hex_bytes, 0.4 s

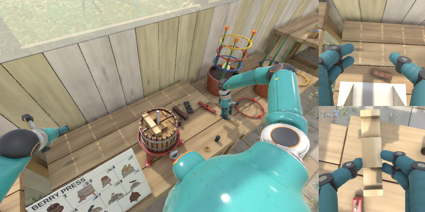R 448 803 604, 33 89 -31, -68 0 -73, 25, tips 0 -21 144, 12 21 146, -12 21 146. L -406 492 286, -35 76 54, 84 0 55, 57, tips 0 37 145, 12 -36 146, -12 -37 147. Base. Camera 905, -1 75 66, 100 1 0

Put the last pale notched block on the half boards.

78EAE552BAC280F2A9EB18008008008008008008008008008008008008008008008C4800800800800800800800800800800800800
